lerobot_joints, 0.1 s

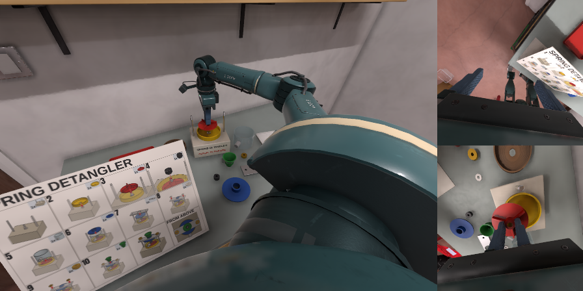R joints 76 67 -71 73 -96 94 -47, 487 -495 174, 0 1 -100, 79 -61 -1, 21. L joints 132 41 -113 89 -60 98 -137, 463 230 390, 0 0 -100, 0 -100 0, 110. Torso joints 455. Base. Head -51 41. Camera 82 -65 550, 47 -58 -66, -78 -63 0
{"right_j1.pos": 75.9, "right_j2.pos": 66.6, "right_j3.pos": -70.9, "right_j4.pos": 73.2, "right_j5.pos": -96.4, "right_j6.pos": 94.3, "right_j7.pos": -46.6, "right_grip.pos": 19, "left_j1.pos": 132.2, "left_j2.pos": 41.5, "left_j3.pos": -112.7, "left_j4.pos": 89.1, "left_j5.pos": -59.6, "left_j6.pos": 97.6, "left_j7.pos": -136.6, "left_grip.pos": 100, "t1.pos": 454.6, "forward.pos": 0.0, "left.pos": 0.0, "turn_left.pos": 0.0, "pan.pos": -51.2, "tilt.pos": 41.5}

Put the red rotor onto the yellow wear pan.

{"right_j1.pos": 75.8, "right_j2.pos": 63.0, "right_j3.pos": -71.2, "right_j4.pos": 63.6, "right_j5.pos": -98.3, "right_j6.pos": 92.4, "right_j7.pos": -52.6, "right_grip.pos": 14, "left_j1.pos": 132.2, "left_j2.pos": 41.6, "left_j3.pos": -112.7, "left_j4.pos": 89.1, "left_j5.pos": -59.6, "left_j6.pos": 97.6, "left_j7.pos": -136.6, "left_grip.pos": 100, "t1.pos": 454.6, "forward.pos": -0.2, "left.pos": -0.1, "turn_left.pos": 0.0, "pan.pos": -51.0, "tilt.pos": 41.4}
